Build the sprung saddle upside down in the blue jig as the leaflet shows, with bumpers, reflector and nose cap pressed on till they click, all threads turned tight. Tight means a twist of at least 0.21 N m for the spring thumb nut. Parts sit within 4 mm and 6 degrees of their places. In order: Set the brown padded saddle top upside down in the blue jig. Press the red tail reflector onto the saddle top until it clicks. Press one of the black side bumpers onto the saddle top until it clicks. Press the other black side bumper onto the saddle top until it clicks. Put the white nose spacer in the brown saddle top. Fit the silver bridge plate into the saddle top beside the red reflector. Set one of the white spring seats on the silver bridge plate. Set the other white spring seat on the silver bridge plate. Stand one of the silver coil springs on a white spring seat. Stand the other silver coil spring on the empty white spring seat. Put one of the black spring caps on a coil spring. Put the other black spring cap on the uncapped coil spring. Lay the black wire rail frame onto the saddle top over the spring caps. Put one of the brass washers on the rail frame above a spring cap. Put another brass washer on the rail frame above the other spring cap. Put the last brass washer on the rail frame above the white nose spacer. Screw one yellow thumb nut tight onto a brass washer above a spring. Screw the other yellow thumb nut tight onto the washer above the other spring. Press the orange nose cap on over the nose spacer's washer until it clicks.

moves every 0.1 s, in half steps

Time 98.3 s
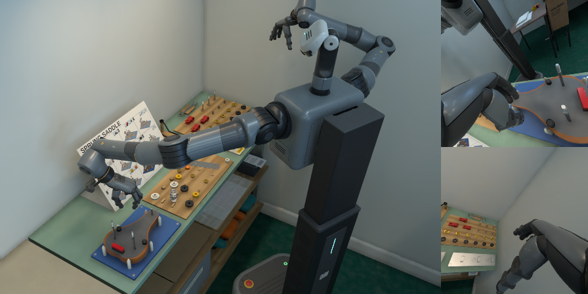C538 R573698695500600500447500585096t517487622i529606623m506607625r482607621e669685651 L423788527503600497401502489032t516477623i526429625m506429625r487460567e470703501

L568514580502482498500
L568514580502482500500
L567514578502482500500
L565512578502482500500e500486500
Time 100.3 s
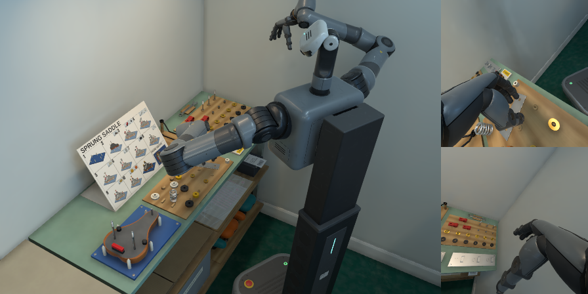C538 R573698695500600500447500585096t517487622i529606623m506607625r482607621e669685651 L497804613502600498428500431032t516477623i526429625m506429625r487460567e469725516

L565514574502482502500
L560514570500484502500
L553514563500486502500
L541516549502488502500
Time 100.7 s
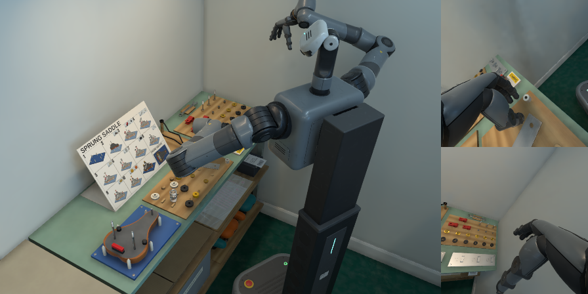C538 R573698695500600500447500585096t517487622i529606623m506607625r482607621e669685651 L510807629501600499436500423032t516477623i526429625m506429625r487460567e473736528

L522522529
L510524513500498500500
L503516504500498500500
L500508500
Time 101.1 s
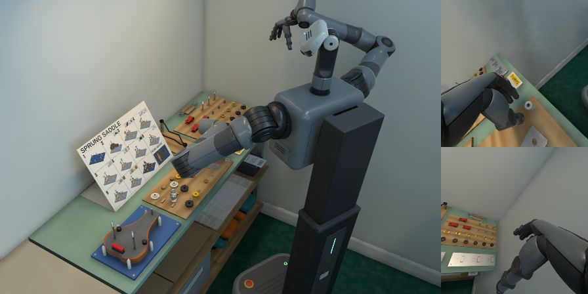C538 R573698695500600500447500585096t517487622i529606623m506607625r482607621e669685651 L514811633501600499439500421032t516477623i526429625m506429625r487460567e476741532

hold
hold
hold
L511510492
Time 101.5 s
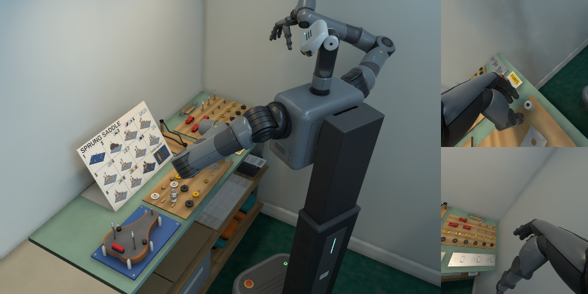C538 R574698695500600500447500585096t517487622i529606623m506607625r482607621e669685651 L514811633501600499439500420032t516477623i526429625m506429625r487460567e476741532

L522520483
L524520483
L516518488
L509520493
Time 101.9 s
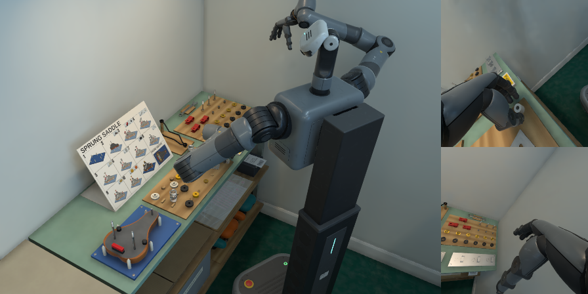C538 R574698695500600500447500585096t517487622i529606623m506607625r482607621e669685651 L518816630501600499439500421032t516477623i526429625m506429625r487460567e478744530

L502520498
L498512500
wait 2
Lt500497500i500503500m500503500
Lt500495500i499505500m500505500
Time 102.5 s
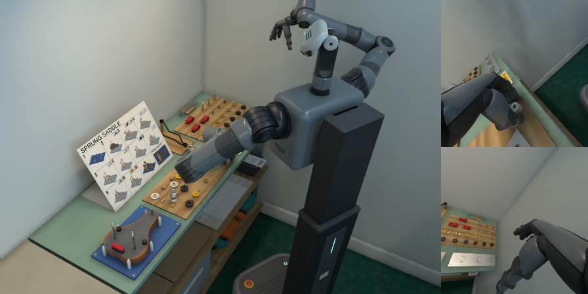C538 R573698695500600500447500585096t517487622i529606623m506607625r482607621e669685651 L518818629501600499439500421031t516477623i526430625m506429625r487460567e479745530

Lt500495500i499505500m500505500
Lt500496500i499506500m500505500
Lt500496500i499506500m500505500
Li499506500m500505500
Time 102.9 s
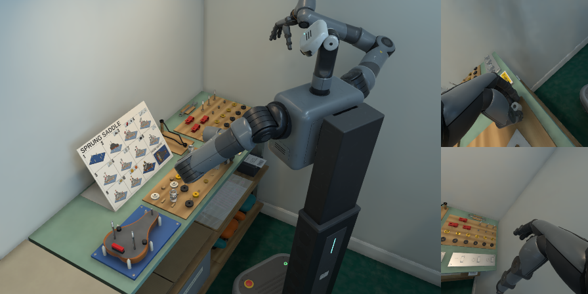C538 R573698695500600500447500585096t517487622i529606623m506607625r482607621e669685651 L518818630501600499439500421019t517471623i525437625m506436625r487460567e479745530

Lt500496500i499506500m500505500
Lt500496500i499506500m500505500
Lt500501500i500502500m500505500
Lt501494498i500504498m500503498r500500499
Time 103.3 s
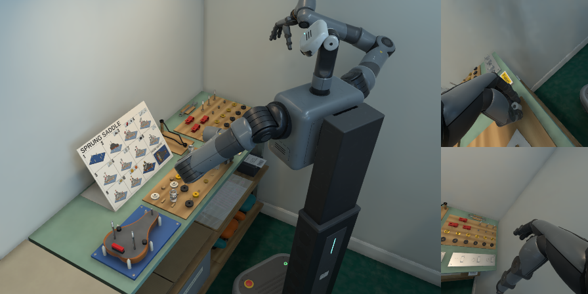C538 R574698695500600500447500585096t517487622i529606623m506607625r482607621e669685651 L518818630501600499439500421013t516470624i525441626m506440625r487460567e479745530

Lt502485496i499507497m500505497r500500497
Lt503478493i499509496m500507496
Lt502480494r500500497
Li499510496m500509496r500500497
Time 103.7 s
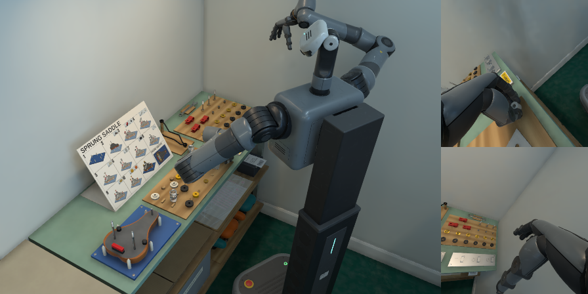C538 R573698695500600500447500585096t517487622i529606623m506607625r482607621e669685651 L518818629501600499439500421010t517468623i525442625m506441624r487460564e479745530

Li499511496r500500497
Lr500500497
hold
L502498500r500500497
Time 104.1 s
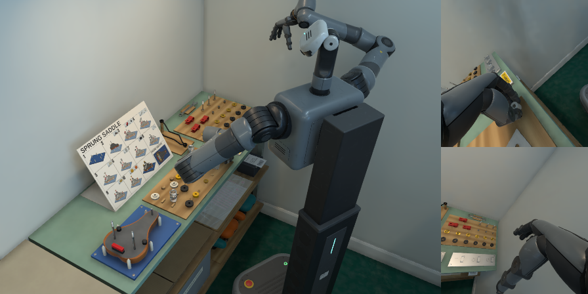C538 R573698695500600500447500585096t517487622i529606623m506607625r482607621e669685651 L518818629501600499439500421010t516468623i524442624m506441624r487460560e479745530

L500486500
L497474496
L490468487500502500500r500499498
L478470473500504500500
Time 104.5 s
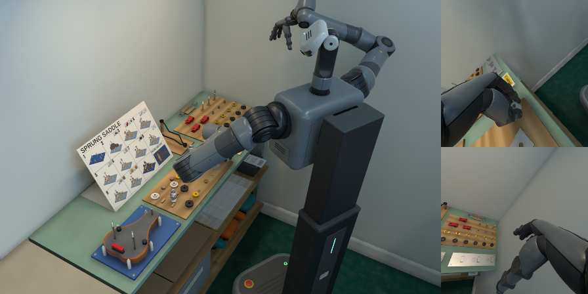C538 R574698695500600500447500585096t517487622i529606623m506607625r482607621e669685651 L517813628501600499439500421010t516468623i524442624m506441624r487460558e477742528

L463476453500506500500
L449482436500508500500r500498499
L441484425500510498500
L439484422500510498500
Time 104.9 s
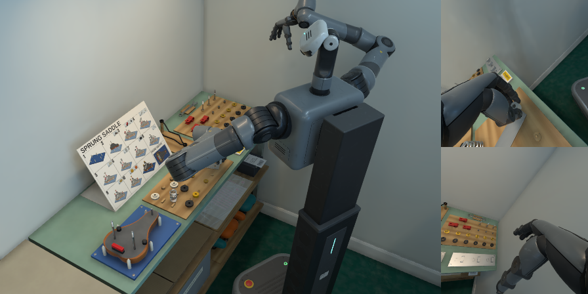C538 R573698695500600500447500585096t517487622i529606623m506607625r482607621e669685651 L507809616501600500435500424010t516468623i524442624m506441624r486458556e472731517

L436484420500510500500
L437484422498510500500
L435484422498510500500
L437484422500510500500
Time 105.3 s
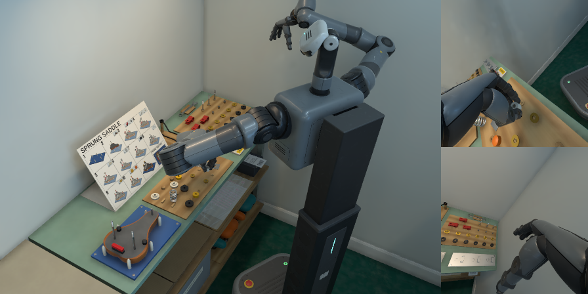C538 R573698695500600500447500585096t517487622i529606623m506607625r482607621e669685651 L493805598500600500429500429010t516468623i524442624m506441624r486457556e469714506

L436484420500510500500
L434484418498510498500
L434484420498510498500
L434484420498510500500
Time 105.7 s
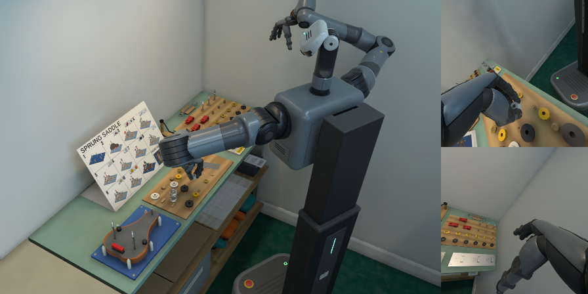C538 R573698695500600500447500585096t517487622i529606623m506607625r482607621e669685651 L479802581501600500424500435010t516468623i524442624m506441624r486457556e471699499

L436484420498512500500
L434482420500512500500i499510497
L434482420500510498500t503481494
L434484420498510498500
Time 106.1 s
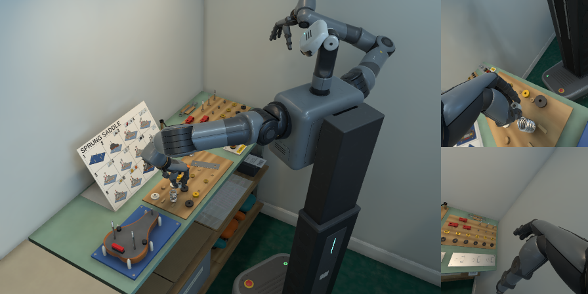C538 R574698695500600500447500585096t517487622i529606623m506607625r482607621e669685651 L465798563501600500419501441010t516468623i524442625m506441624r486457556e473689496

L436484420498510500500
L436486420500510500500
L439484422500510500500
L439486426498510500500
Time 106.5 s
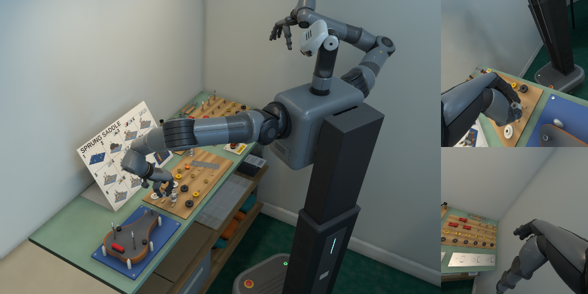C538 R573698695500600500447500585096t517487622i529606623m506607625r482607621e669685651 L451794546501600501415501447009t516468623i524442625m506441624r486457556e474683496

L449492434498508500500
L458500447498506500500
L476512469498504500500
L490522489
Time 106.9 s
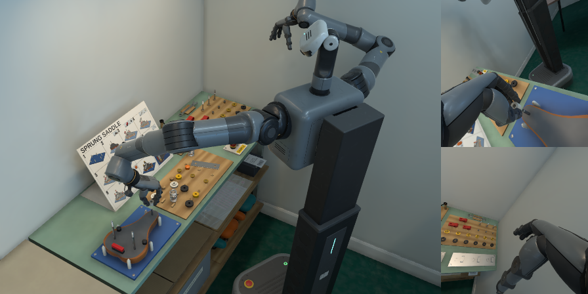C538 R573698695500600500447500585096t517487622i529606623m506607625r482607621e669685651 L442794535501600500413501451009t516468623i524442625m506441624r486457556e473686495

L497518496
L500510500
hold
hold
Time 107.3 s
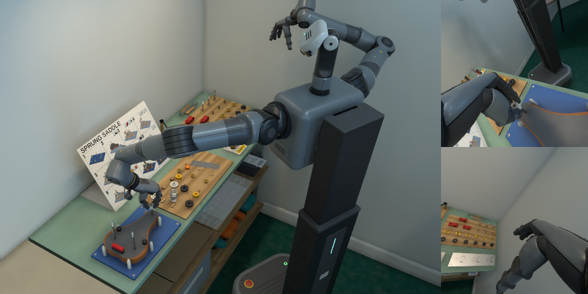C538 R573698695500600500447500585096t517487622i529606623m506607625r482607621e669685651 L442797534501600500413500452009t516468623i524442625m506441624r486457556e473689495

hold
L500506500498500498500
L500512500495500495500
L500512500
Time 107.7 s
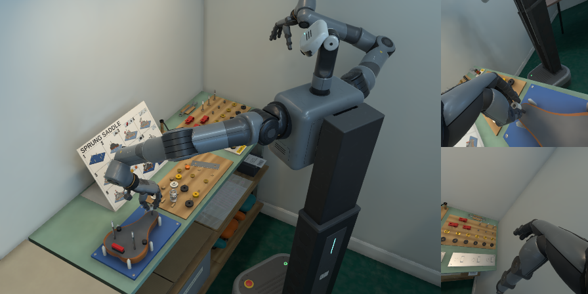C538 R573698695500600500447500585096t517487622i529606623m506607625r482607621e669685651 L442799534503600498413502452009t516468623i524442625m506441624r486457556e473692495

L500508500
L500504500
hold
L502500500
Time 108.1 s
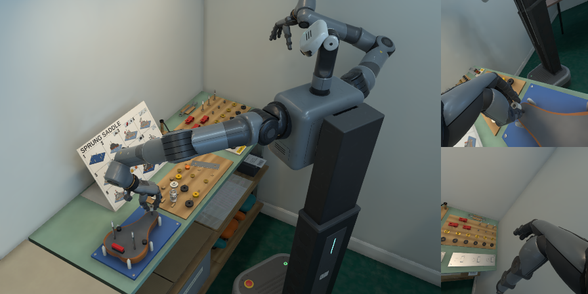C538 R573698695500600500447500585096t517487622i529606623m506607625r482607621e669685651 L442800534503600498413501452009t516468623i524442625m506441624r486457556e473693495

hold
hold
hold
L500514500e498510502
L500526500e495522505
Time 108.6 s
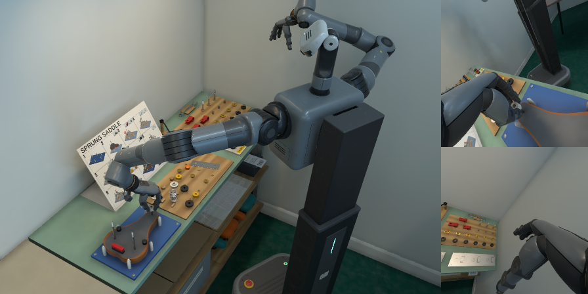C538 R573698695500600500447500585096t517487622i529606623m506607625r482607621e669685651 L442801534503600498413501452009t516468623i524442625m506441624r486457556e473694495

L500530502502500498500
L500526500t504481493i499511496m500508497
L500520500
L502514500t503486495i499508497m500506497
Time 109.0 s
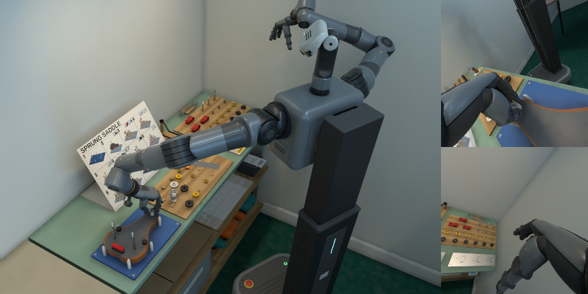C538 R573698695500600500447500585096t517487622i529606623m506607625r482607621e669685651 L442806534504600499412503452009t517467623i524442625m506440625r486457556e472700495

Lt500495499i500503499m500502499
L500502500t499501500i500499500m500499500
Lt499501500i500499500
Lt500502500i500498500m500498500
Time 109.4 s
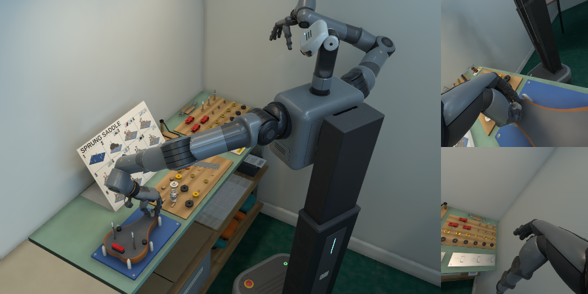C538 R574698695500600500447500585096t517487622i529606623m506607625r482607621e669685651 L442807535504600499413503452013t516469623i525440625m506439625r486457556e472701495

Lt500502500i500498500m500498500
Lt500503500i500497500m500497500
Lt500503500
Lt500503500
hold
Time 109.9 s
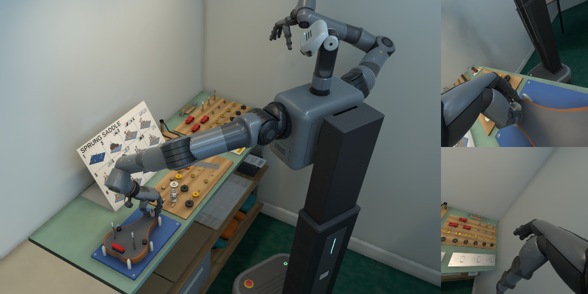C538 R573698695500600500447500585096t517487622i529606623m506607625r482607621e669685651 L442807535504600499413503452020t516473623i525437625m506436625r486457556e472701495

hold
hold
L500486500
L500474500
L500472500t501498500i500498499r500502504
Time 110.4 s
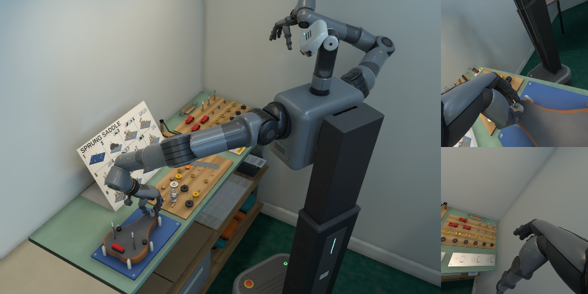C538 R573698695500600500447500585096t517487622i529606623m506607625r482607621e669685651 L442804534504600498413502452020t516473623i525437625m506436625r486457556e472698495

L502476500r500503506
L500486500r500502508
Li500499500
L500500500r500500504
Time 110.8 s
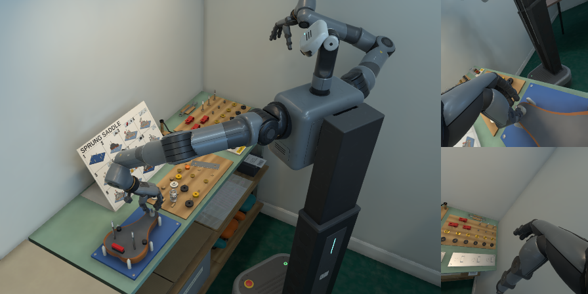C538 R573698695500600500447500585096t517487622i529606623m506607625r482607621e669685651 L442801534504600499413503452019t517471623i525435624m506436625r487460564e472695495

Lr500500503
hold
Lt500504501i501494502m500503497
Lt500517502i502481503m500514486
Lt500530501i503468501m500518469
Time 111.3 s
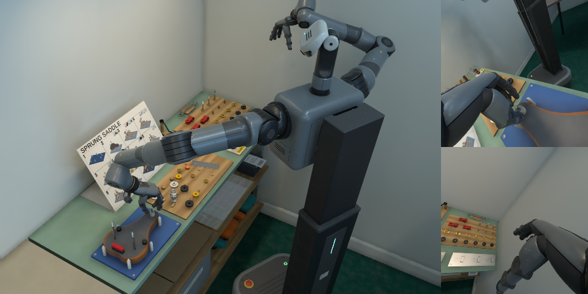C538 R573698695500600500447500585096t517487622i529606623m506607625r482607621e669685651 L442801534504600499413503452029t517480625i526423627m506445616r487460567e472695495

Lt500534499i503468498m500516459
Lt500527496i502478496m500507468
Lt500516497m500501482
Lm500500492
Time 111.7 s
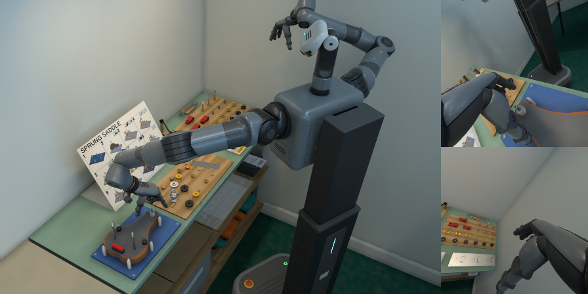C538 R573698695500600500447500585096t517487622i529606623m506607625r482607621e669685651 L442801534504600499413503452068t517512622i529399625m506456578r487460567e472695495

hold
hold
hold
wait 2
L506486511500496500500t500489502i500503500
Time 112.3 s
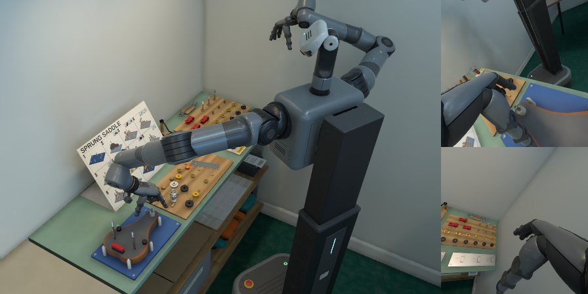C538 R573698695500600500447500585096t517487622i529606623m506607625r482607621e669685651 L442801535504600499413503451069t517513622i528399625m506456575r487460567e472695495

L514476526500492500500t500484501i499508500
L527484547500486502500t500483497i499509499
L538500567500478502500t500487493
L544508583500472500500t501488486i500506493
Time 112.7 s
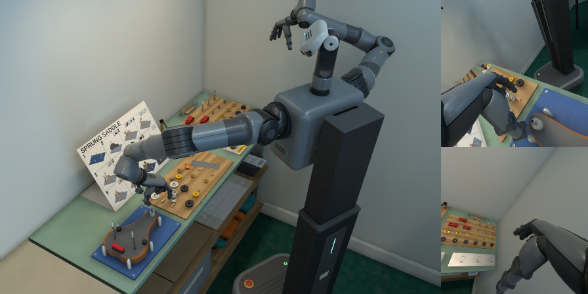C538 R574698695500600500447500585096t517487622i529606623m506607625r482607621e669685651 L448799546503600498420501440043t517493619i528410625m506456575r487460567e473690495

L547508592500470500500t500491489i499510487
L549508594502468502500t500496493i499511485
L551510594502468502500t500498496i500504493
L551510594500468502500t500500499i500501499
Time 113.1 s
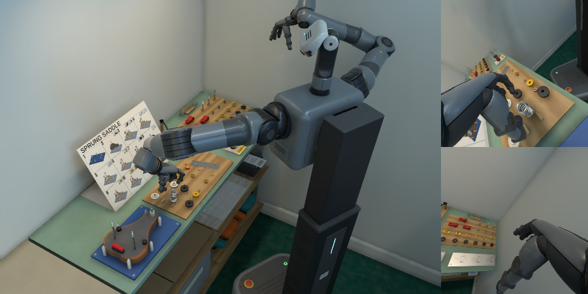C538 R573698695500600500447500585096t517487622i529606623m506607625r482607621e669685651 L459801567503600499436501423031t517486609i527421611m506456575r487460567e472692496

L551510594500468502500t500496498i500502501m500500499r500500499
L549510594502468502500t500499499i500502497m500500499r500500501
L549510592502470502500t500498500i500502500r500500499e487528522
L547510588500470502500t500501500i500500498m500500501r500500501
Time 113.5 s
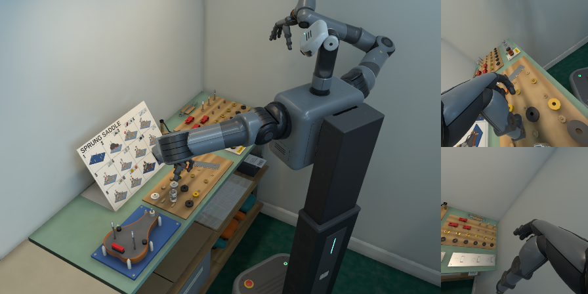C538 R573698695500600500447500585096t517487622i529606623m506607625r482607621e669685651 L470804587502600498456499410028t517484608i527423611m506456574r487460567e470698499

L546508586500472502500m500500501
L548508584502472502500i500500498
L548508584502472502500
L548510586502472502500
